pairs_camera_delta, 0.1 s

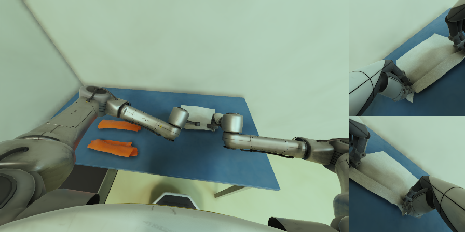R 235 73 706, 0 63 77, 12 -77 63, 0, tips 19 51 131, 21 64 137, 5 58 134, -11 56 131. L 47 56 720, 0 65 76, -11 76 -64, 0, tips 19 -50 132, 26 -61 137, 6 -58 135, -11 -55 131. Base. Head 6 50. Camera 739, 0 -64 -77

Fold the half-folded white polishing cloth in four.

R: position x=+1 y=+4 z=+0 rotation rx=-0.3 ry=+0.0 rz=+0.0 grip=+8 thumb thumb_x=-2 thumb_y=-12 thumb_z=+3 index index_x=+3 index_y=-3 index_z=-1 middle middle_x=+2 middle_y=+4 middle_z=+1 ring ring_x=+0 ring_y=+6 ring_z=+0 | L: position x=-1 y=+3 z=+0 rotation rx=-0.2 ry=-0.1 rz=+0.0 grip=+4 thumb thumb_x=-2 thumb_y=+10 thumb_z=+2 index index_x=-1 index_y=+2 index_z=-2 middle middle_x=+0 middle_y=-2 middle_z=+0 ring ring_x=+0 ring_y=-6 ring_z=+0 | base forward=+0 left=+0 turn_left=+0.0 | head pan=+0.1 tilt=+0.0
